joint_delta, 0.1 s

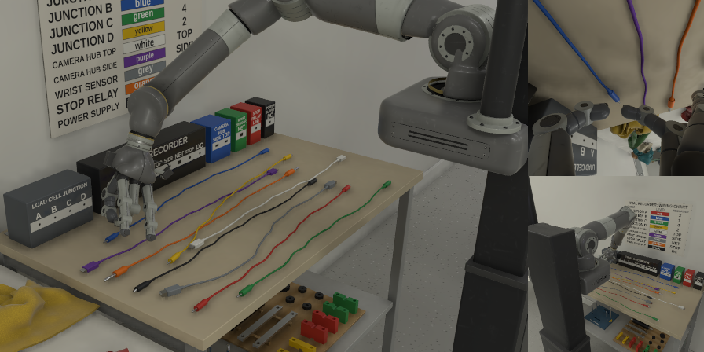R joints 0 78 39 71 -33 35 -139, 666 374 39, 2 45 -89, -92 35 16, 17, tips 0 -22 157, 30 122 159, 0 18 159, -30 122 159. Torso joints 945. Base. Camera -387 1323 761, 52 -76 -40, -82 -58 3

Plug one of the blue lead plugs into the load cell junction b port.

R513512523484460546384503t500499501i500503497m500503501r500503497 B500500500
